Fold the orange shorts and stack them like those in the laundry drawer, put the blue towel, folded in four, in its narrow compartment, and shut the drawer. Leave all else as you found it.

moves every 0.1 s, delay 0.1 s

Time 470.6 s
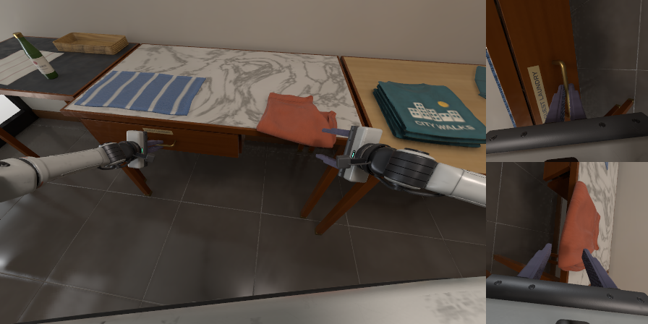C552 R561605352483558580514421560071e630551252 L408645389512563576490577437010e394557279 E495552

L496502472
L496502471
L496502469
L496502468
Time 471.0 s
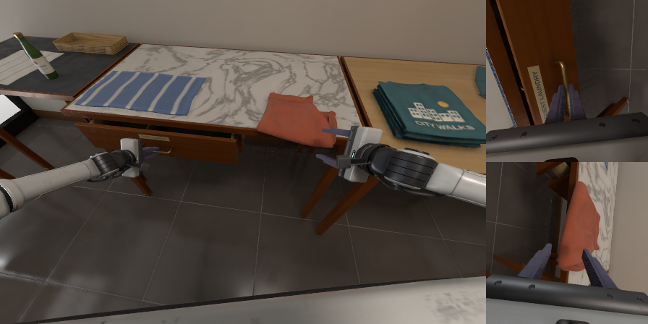C552 R561605352483558580514421560071e630551252 L406645379511563577490577438010e384561268 E495552

L495502467
L495502466498500499500
L495502465
L495502464
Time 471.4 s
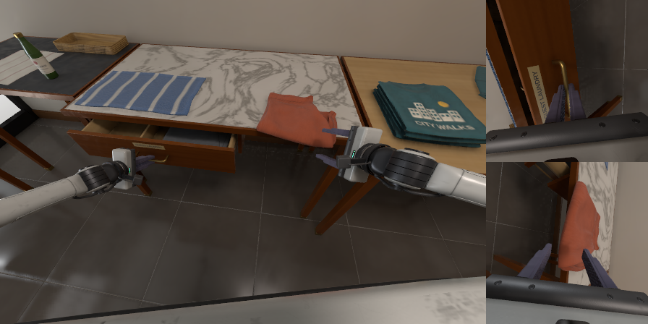C552 R561605352483558580514421560071e630551252 L405645367511563576490577437010e377563257 E495552

L495502464
L495502464
L495502464
L495502464
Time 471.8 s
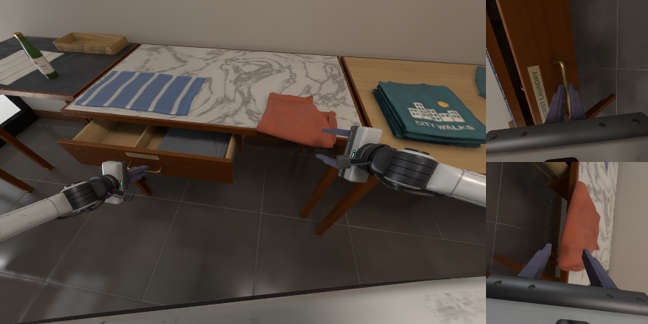C552 R561605352483558580514421560071e630551252 L402645354511564576490577437010e371563245 E495552

L495502465499500500500
L495502466
L496502467
L496502469
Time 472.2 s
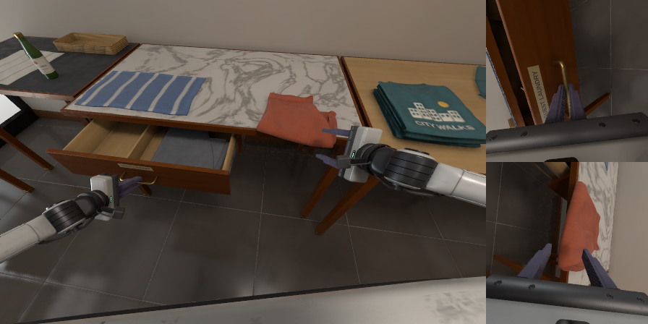C552 R561605352482558580514421560071e630551252 L401645342511563577490577438010e369567230 E495552

L496502470498500501500
L496502471
L496502473
L497502475
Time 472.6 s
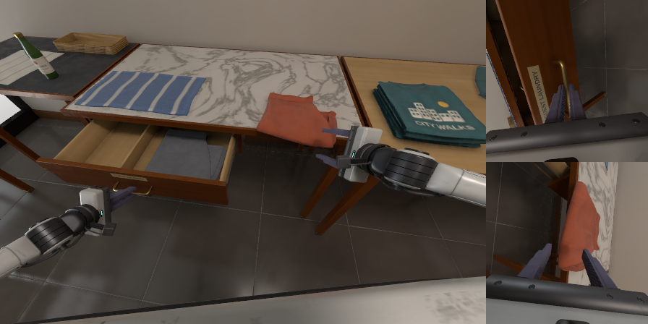C552 R561605352483558580514421560071e630551252 L399645331511564576490577437010e369568218 E495552

L497502477
L498502479
L498502482
L499502488
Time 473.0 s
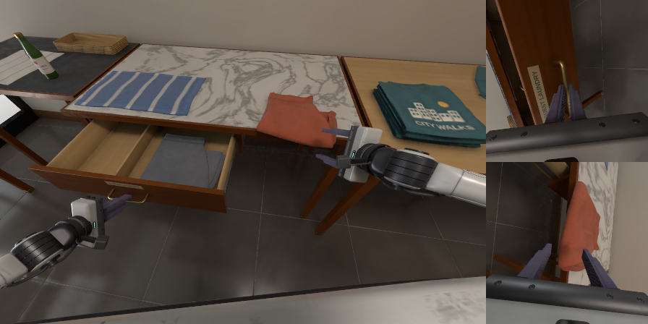C552 R561605352483558580514421560071e630551252 L398645324511564576489577437010e369567210 E495552

hold
hold
L500502494499500500500
L499502492
L499502489
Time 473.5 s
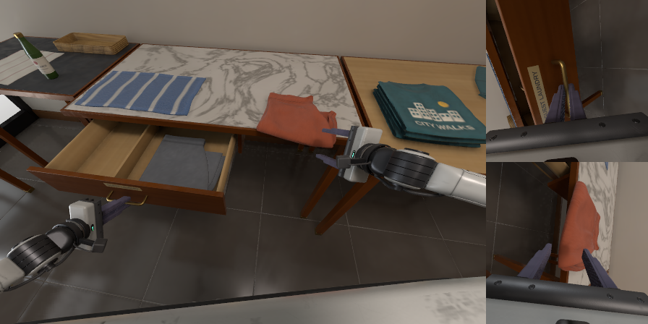C552 R561605352483558580514421560071e630551252 L397645323511564576489577437010e370567208 E495552

L499502488
L499502489
L499502489
L499502489
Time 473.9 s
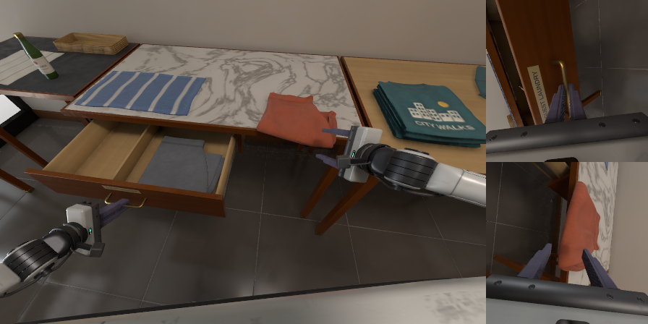C552 R561605352483558580514421560071e630551252 L397645320511564577489577437010e370567205 E495552

L499502489
L499502489
L499502489
L499502489
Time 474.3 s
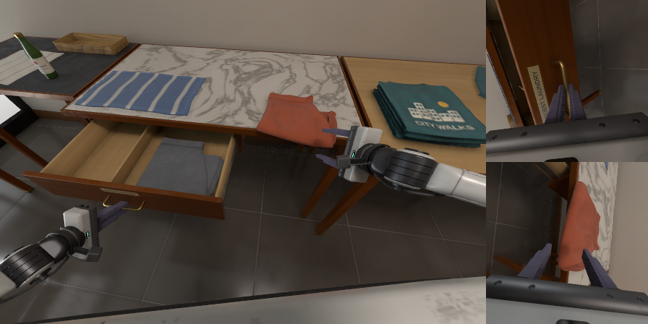C552 R561605352483558580514421560071e630551252 L397645318511563577489577437010e370567203 E495552

L499502489
L499502488
L499502488
L499502489
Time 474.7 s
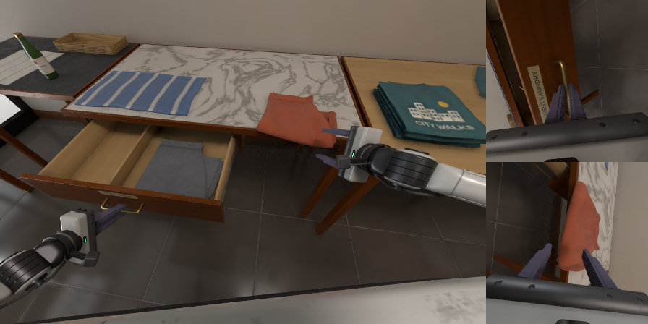C552 R561605352483558580514421560071e630551252 L396645315511563577489577437010e371566200 E495552

L499502489
L499502489
L499502488
L499502489
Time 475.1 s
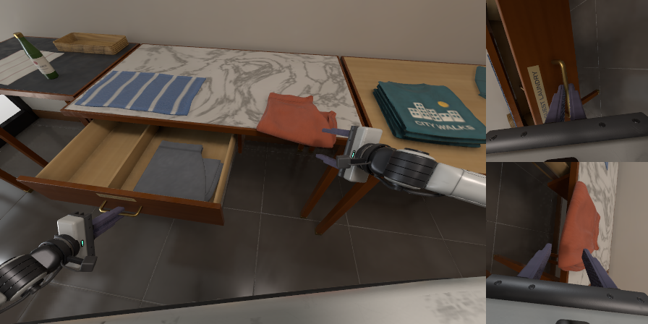C552 R561605352483558580514421560071e630551252 L396645313511563577489577437010e371566198 E495552

L499502489
L499502489
L499502488
L499502488
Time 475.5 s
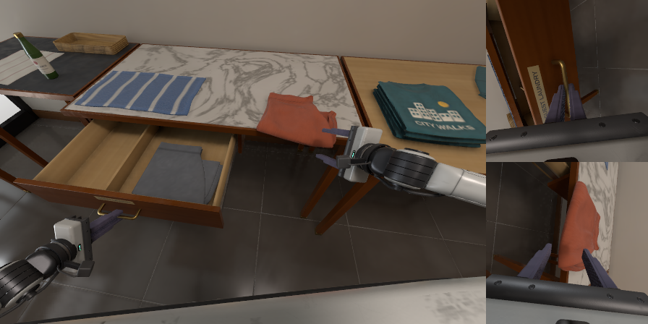C552 R561605352483558580514421560071e630551252 L396645310511563577489577437010e372565196 E495552

L499502489
L499502489
L499502489
L499502488
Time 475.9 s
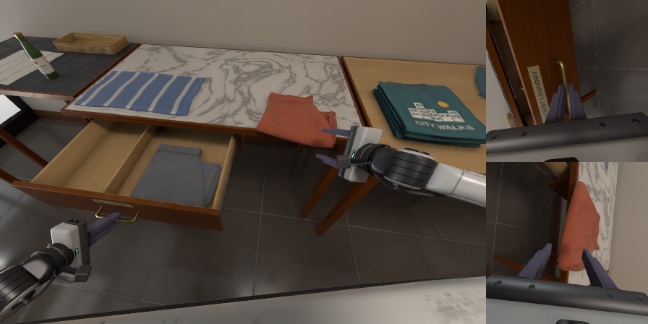C552 R561605352483558580514421560071e630551252 L395645308511563577489577437010e372564194 E495552

L499502488
L499502489
L499502489
L499502489
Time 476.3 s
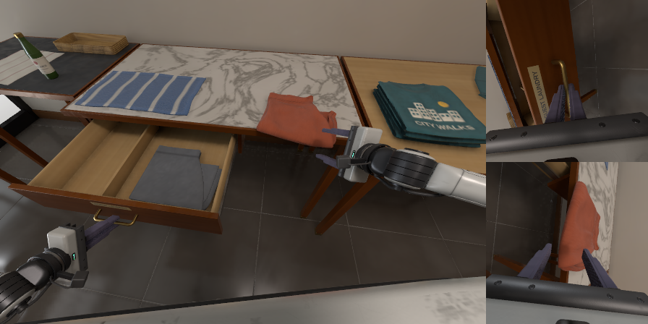C552 R561605352483558580514421560071e630551252 L395645305511563577489577437010e373563191 E495552

L499502488
L499502488
L499502488
L499502489
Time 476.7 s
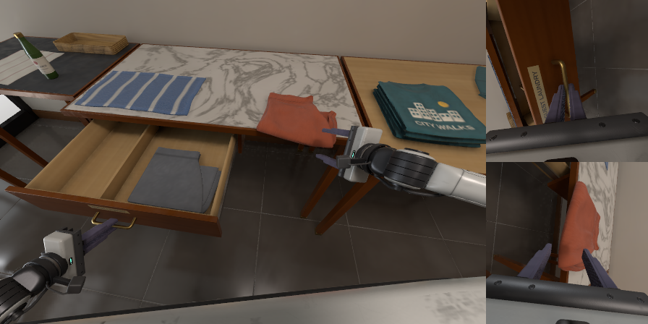C552 R561605352483558580514421560071e630551252 L394645303511563577489577437010e373563189 E495552

L499502489
L499502489
hold
hold
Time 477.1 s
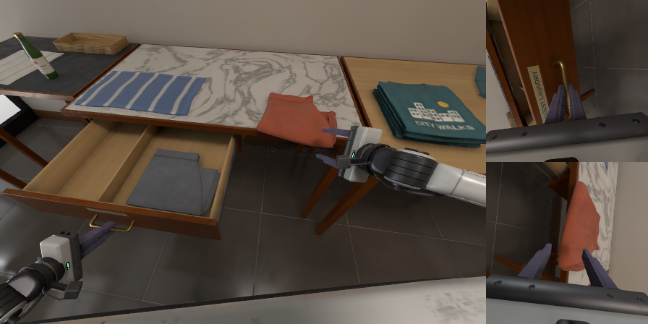C552 R561605352483558580514421560071e630551252 L394645301511563577489577437010e374562187 E495552

hold
L500500500500500500500
hold
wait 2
L500500499500500500524
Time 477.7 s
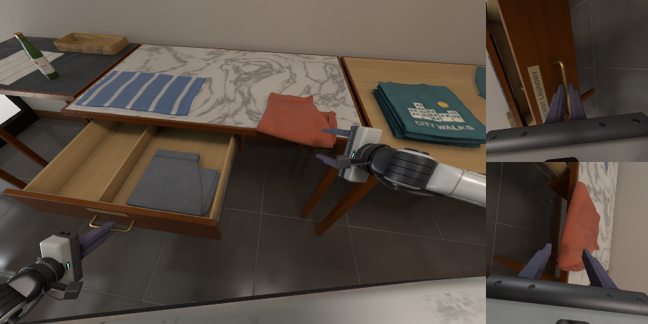C552 R561605352483558580514421560071e630551252 L394645301511563577489577437010e374562187 E495552

hold
hold
hold
hold
hold
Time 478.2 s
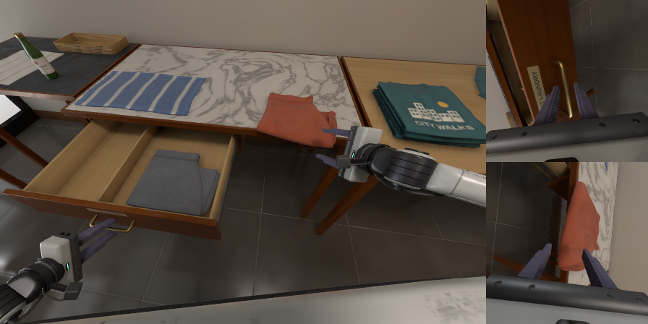C552 R561605352483558580514421560071e630551252 L394645300511563577489577437034e374562187 E495552

L500499500
L499496493499500500500
L499493486
L499491485e505491484
L498489488e506492485
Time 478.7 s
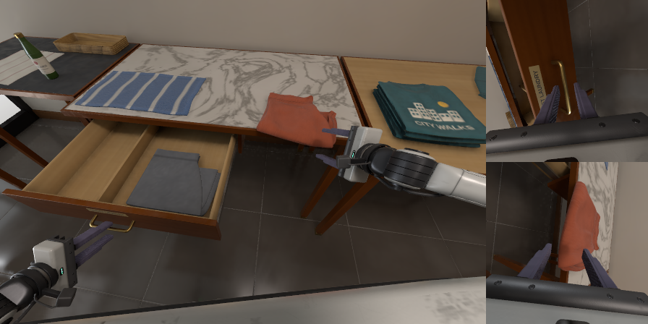C552 R561605352483558580514421560071e630551252 L394643297511564576489577437034e374559185 E495552

L498480495499499500500e500486491
L500470501497500500500e496482495
L500466504497500500500e502490491
L501467504497500499503e509502488
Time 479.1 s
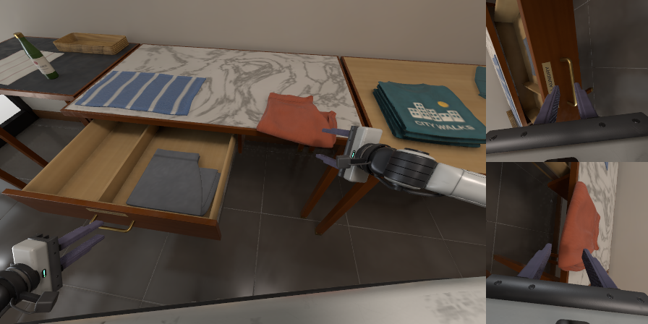C552 R561605352483558580514421560071e630551252 L393633295511566574490575434034e374553180 E495552

L502469509497500500500e508510493
L503471516497500500506e503516504
L503472519497500500500e500519511
L503474518497500500500e498519515
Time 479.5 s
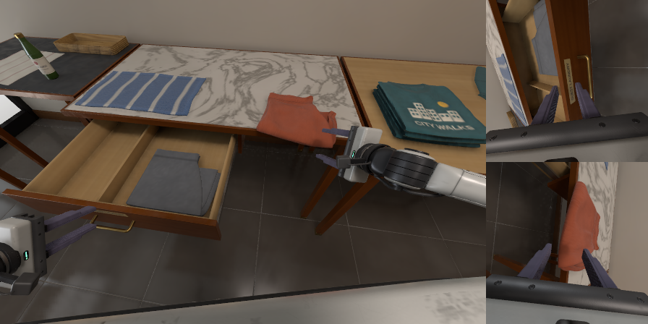C552 R561605352483558580514421560071e630551252 L394620300511570571490572431040e377556178 E495552

L502483512e498512512
L501494505e499504505
Le501501500
hold
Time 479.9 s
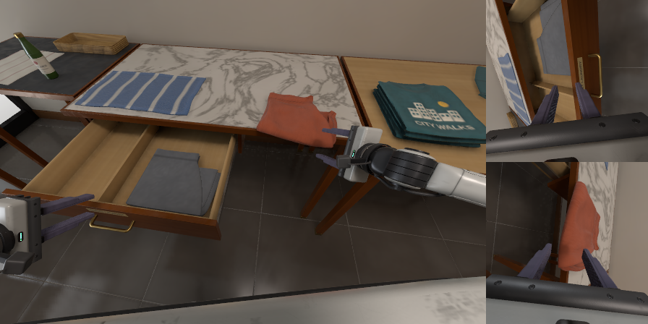C552 R561605352483558580514421560071e630551252 L395614304511571569490570429040e376561183 E495552

L501500502500500500503
R500501501 L513498515500501500500
L527497530500502499505
L533497535499502499500
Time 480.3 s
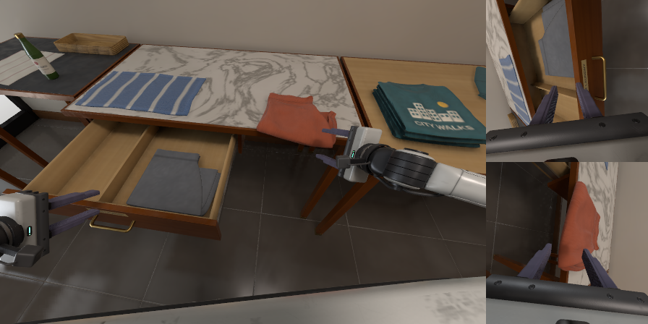C552 R561605353483558580514421560071e630551252 L399614308511571569489570430044e375562186 E495552

L533498533499502499503
L530498529
L526498527499501499500e504524538
L527499527e514535536
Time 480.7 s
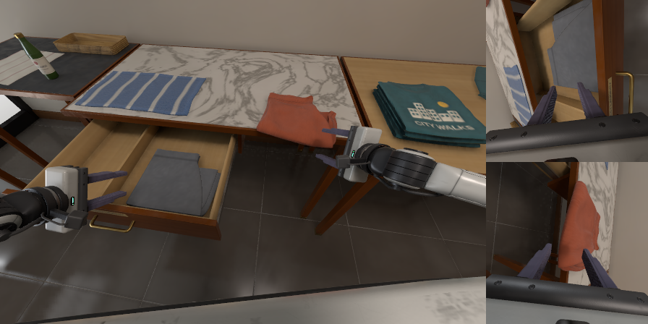C552 R561605353483558580514421560071e630551252 L412613322513572568488569429048e368564208 E495552

L532499529499501498500e520537541
L535498532499502498505e524533545
L535497534499502499500
L535497533499502499500
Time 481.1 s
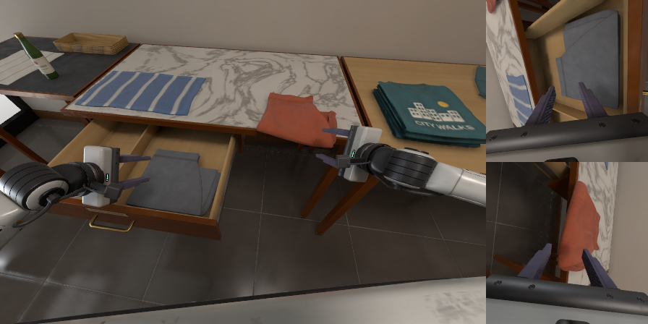C552 R561605353483558580514421560071e630551252 L426612335516573566489568427053e376579225 E495552

L535497533499501498500
L535497530499501498505
L538497521499503497500
L540496512499504496500
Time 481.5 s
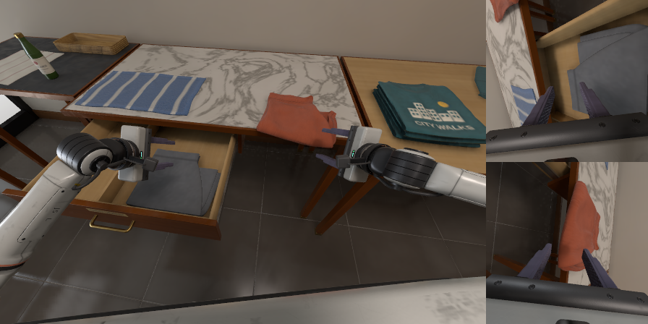C552 R561605353483558580514421560071e630551252 L442611348519574564488567426058e388586245 E495552

L541495508499504496500e524508521
L542496508499504496505
L542496509499504495500
R500500500 L541496509499503495500
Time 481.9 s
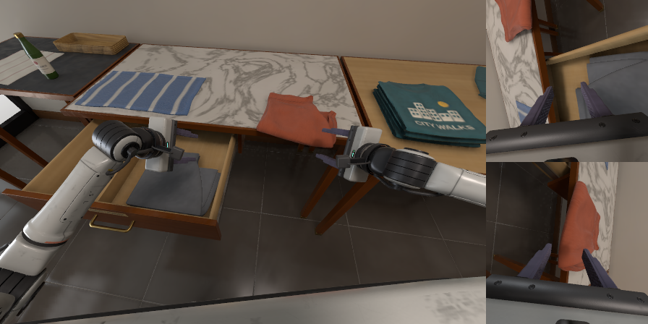C552 R561605353483558580514421560071e630551252 L460609352528574561488566426063e399589255 E495552

L541496508499504496500
L541496509499504496505e526501518
L541496509499504496500e528501516
L541496508499504496500
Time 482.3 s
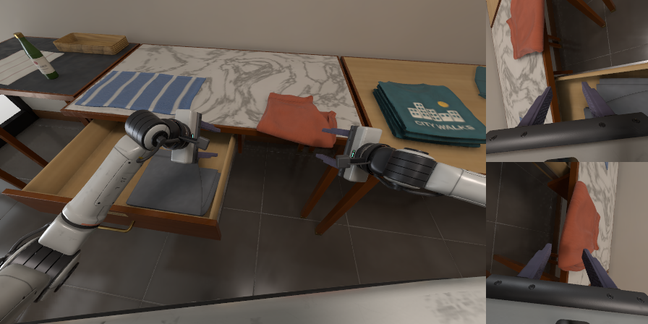C552 R561605353483558580514421560071e630551252 L478608356536573558488565425068e409590263 E495552

L541495508499504495500
L541496508500503496504
L540497508503503498500
R500500501 L538498507506503499500
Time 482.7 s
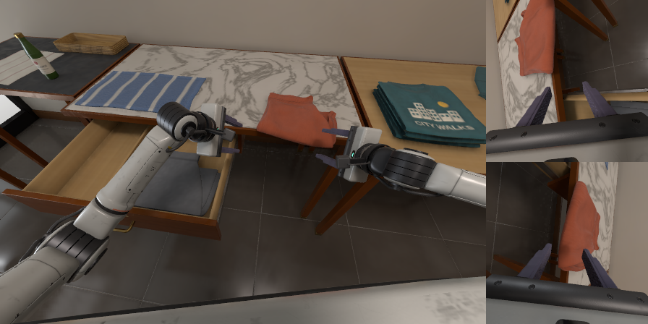C552 R561606353483558580514421560071e630551252 L496606360542572555487565425072e421589270 E495552

R501501503 L536498507507503500500e523502503
R503502506501500501503 L536498507507503500503
R504502508501501502500 L537498507508503500500
R504502508501501503506 L536498507508503500500
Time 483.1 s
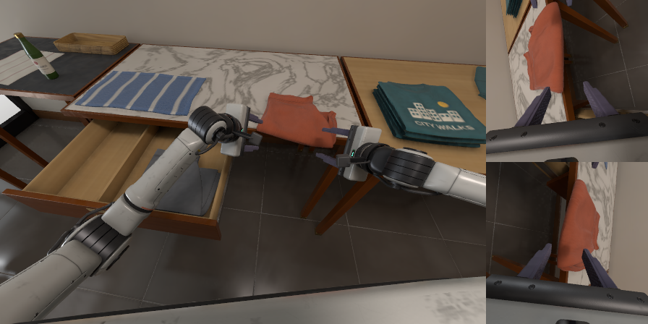C552 R562606354482557580515421560071e630552252 L512606363545566560484572433075e431589273 E495552

R503502507 L536498507507502500500
R503502506500500502500 L532498506506502500500
L519499503504502500500
hold
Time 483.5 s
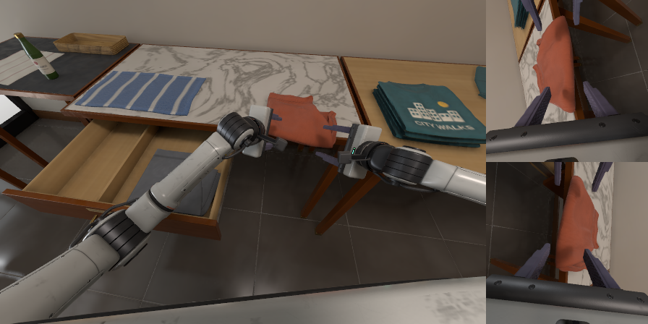C552 R563607357481556580518421559077e629552252 L526605366547560565482578441075e440587274 E495552

hold
hold
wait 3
R500501500
hold
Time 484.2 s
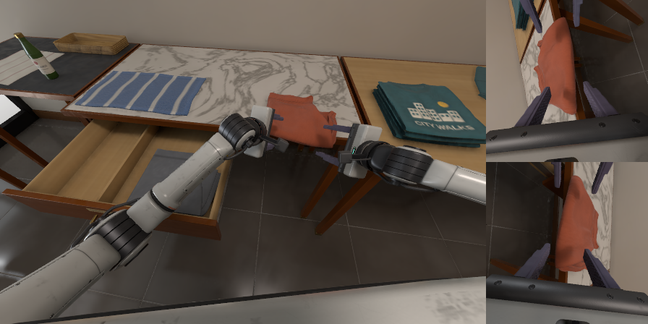C552 R563607357481556580518421559077e629552252 L527605366548559565481579441075e441587275 E495552

hold
R501504505 L501504506
R501508510 L502508511
R502510513 L502510513
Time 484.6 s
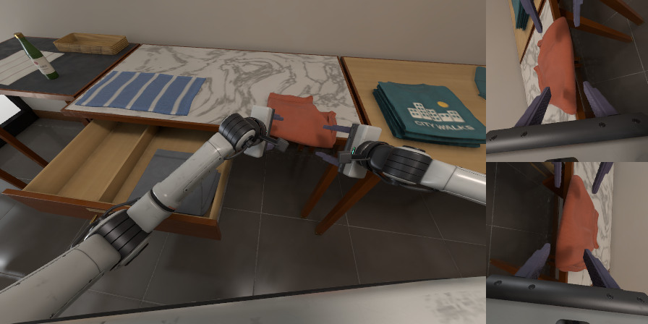C552 R564608358481556580518421559077e629553253 L527606367548559565482579441075e441587275 E495552

R502510513501500500500 L502509513500499500500
R502509512 L502509513e502491508
R502510512 L502510513e501490509
R502510512 L501510513
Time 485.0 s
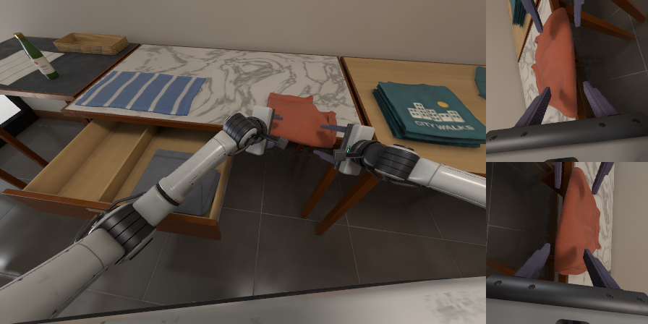C552 R564612364481556581518421559077e627557255 L528610372547560565482579441075e443584277 E495552

R501509511 L502509511
R502505507 L501505507
hold
L500500500
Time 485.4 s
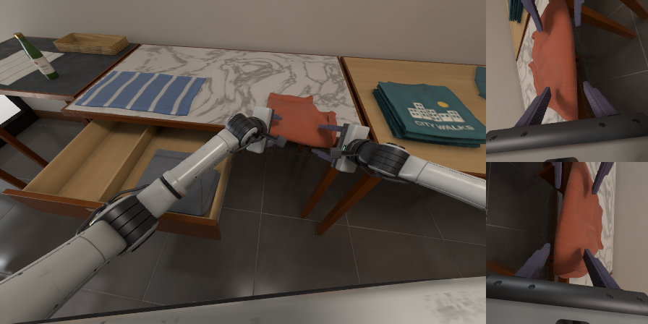C552 R565616368481556581518421559077e625560258 L528614377547560565482579441075e445581279 E495552

R500500500500500500485 L500500500500500500487
hold
hold
hold
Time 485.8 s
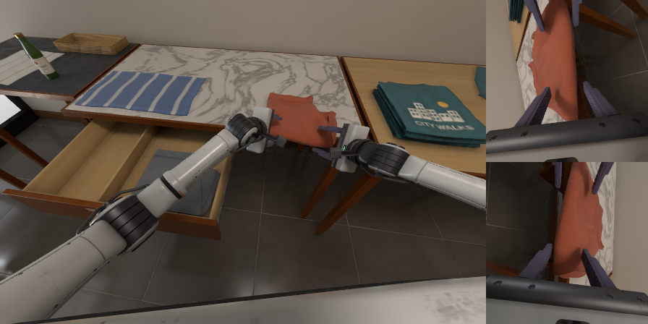C552 R565616368481556581518421559062e625560258 L529614377547560565482579441075e445581279 E495552

R500500501
L500501501
hold
hold
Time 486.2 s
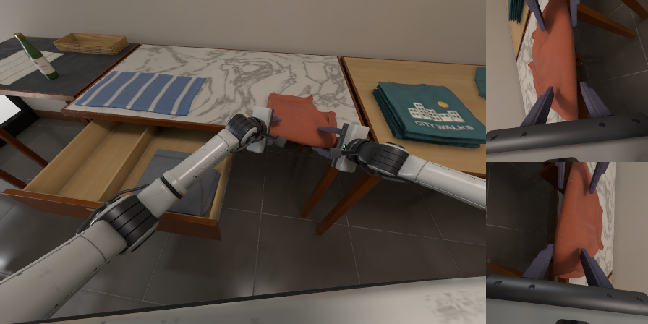C552 R565616368481556581518421559062e625560258 L528614377547560565482579441062e445581279 E495552

hold
R500500500500500500490 L500500500500500500486
R500500500500500500490
R500500500500500500490
hold
R500500500500500500495
hold
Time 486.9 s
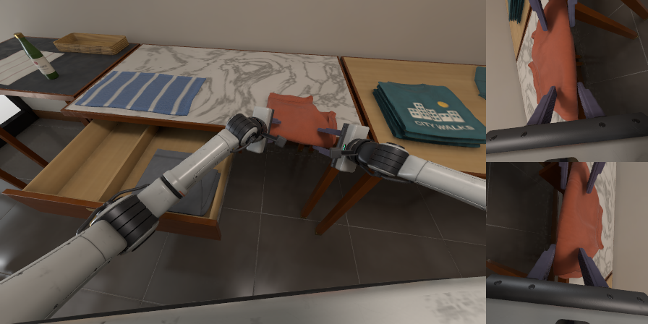C552 R565616368481556581518421559052e625560258 L529614377547560565482579441048e445581279 E495552

hold
hold
R500500501500500500490 L500500500500500500486
R500501501500500500490
R500501501500500500496 L500501501
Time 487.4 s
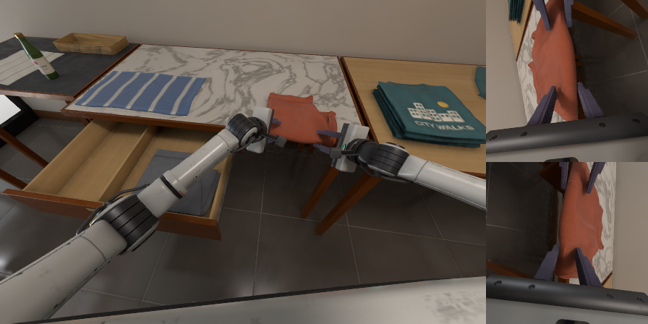C552 R565616369481556581518421559037e625560258 L529614377547560565482579441048e445581279 E495552

hold
R500500500
hold
hold
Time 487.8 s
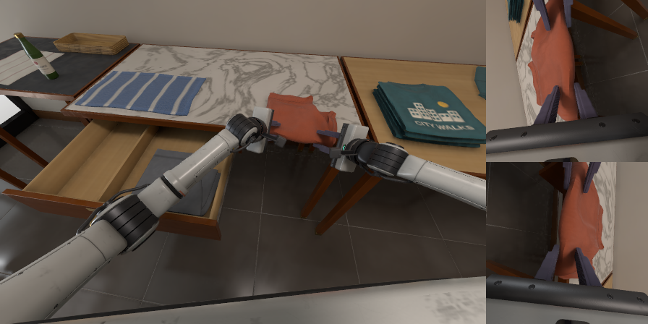C552 R565616369481556581518421559037e625560258 L529614377547560565482579441034e445581280 E495552

hold
R500500500500500500490 L500500500500500500490
R500500500500500500490 L500500500500500500490
R500501500500500500495 L500500500500500500494
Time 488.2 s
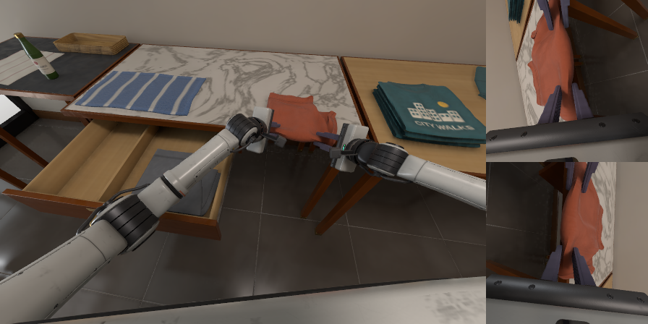C552 R565616369481556581518421559023e625560258 L529614377547560565482579441024e445581280 E495552

hold
hold
hold
R500501500
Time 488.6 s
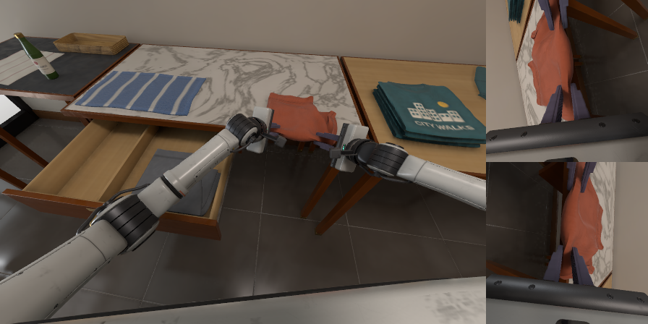C552 R565616369481555581518421558020e625560258 L529614377547560565482579441018e445581280 E495552

hold
L500500501500500500503
hold
L500500500
hold
L500500500500500500497
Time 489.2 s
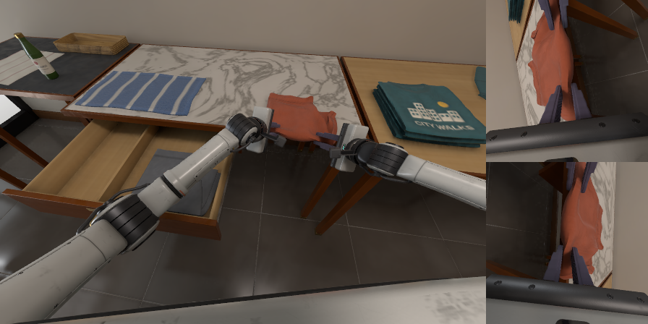C552 R565616369481555581518421558020e625560258 L529614378547560565482579441021e445581280 E495552

hold
hold
R500501500500500500490 L500500500500500500491
R500501500500500500490 L500500500500500500491
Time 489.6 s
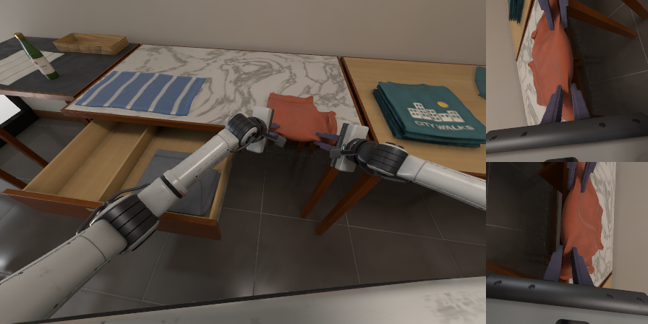C552 R565616369481555581518421558020e625560258 L529614378547560565482579441012e445581280 E495552

R500501500499500500490 L500501500500500501494
L500501500500500501494
R501504499499501500493
R501503499499501501493
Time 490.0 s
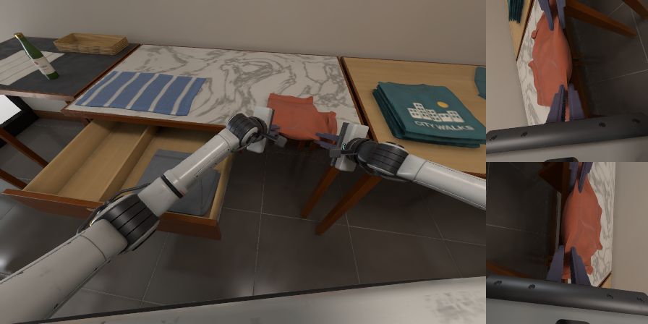C552 R565615369481555581518420558012e625560258 L529614378547560565481579441007e445581280 E495552

R501504498498500501494
R501505498498500500494
R501505499499500500494
hold
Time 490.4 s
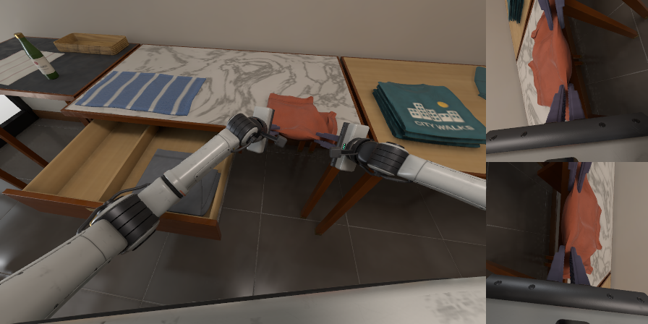C552 R565615369481555582518420558012e625560258 L529614378547560565481579441007e445581280 E495552

hold
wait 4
R501498499496501500500 L500494502498500500500e498493506
R501490500494501500500 L500486503496500500500e496485512
R501485502494500500500 L500482503496500500500e498484512
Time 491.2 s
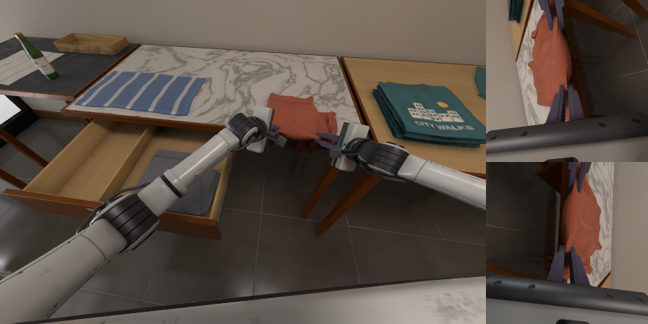C552 R565614369481555581518421558012e625560258 L529613378547560565481578441007e445580281 E495552

R501482502496500500500 L500481503497499500500e501487509
R501482502496500500500 L501481503497499500500
R501482502496500500500 L501481503497500500500
R501480502496500500500 L500479502497500500500
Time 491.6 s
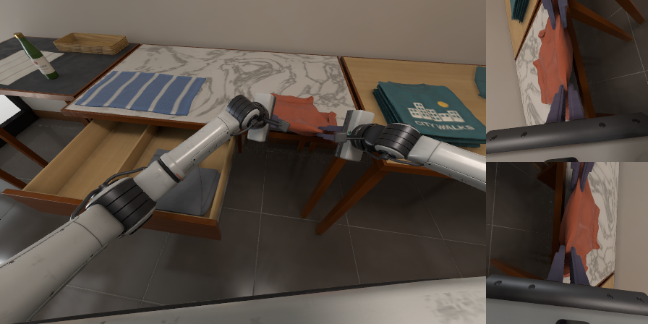C552 R565607370481561577518426564011e625555261 L529605379546564562482575436007e445574285 E495552

R501478502496500500500 L500477501496500500500e500482510
R501476502496500501500 L500476501496500500500e498478512
R501476501497500501500 L500477501496499500500e500480510
R501477501497500500500 L500477501497499501500
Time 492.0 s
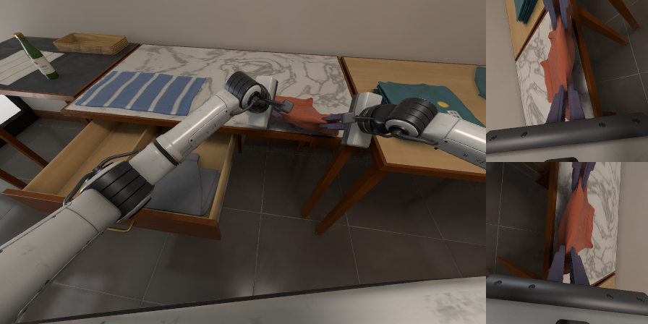C552 R566598371480566573519430569011e626551263 L529596380546567558482571432007e445566289 E495552

R501477501496499500500 L500477501497499501500
R500476502496499501500 L499477501496500500500
R500476502496500501500 L499477501496500500500
R500477501496500500500 L500476501497499501500
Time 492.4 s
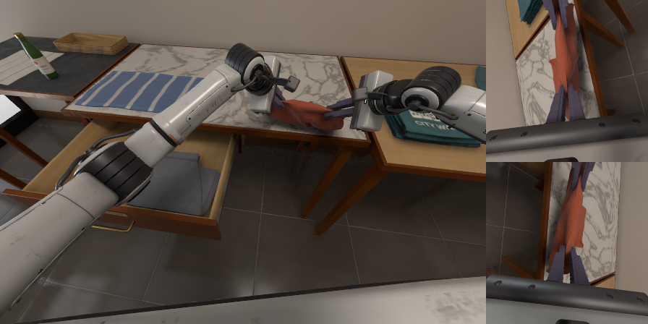C552 R566588371479569569518434573011e625548265 L529586380545571554482567428007e447558292 E495552

R501477501497500500500 L500477500497499501500
R500478500497500500500 L499478499497499500500
R499479500497500500500 L498480499497500500500
R499480500497499500500 L497481499497500500500
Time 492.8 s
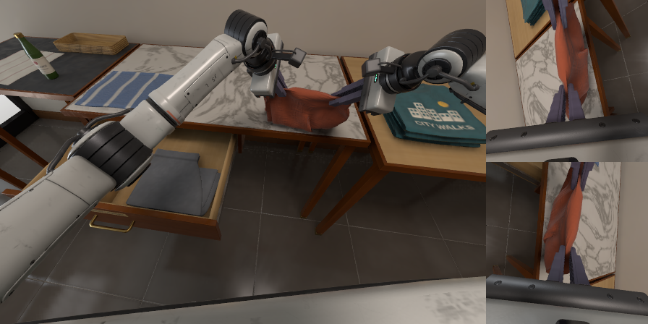C552 R566578372478573565518438576011e624545269 L529576380544573551482563425007e449551294 E495552

R498481499497499501500 L498480499497499501500
R498481499497500501500 L498480498497499501500
R499480499497500500500 L497480498497499500500
R498480499497499500500 L497481498497499500500
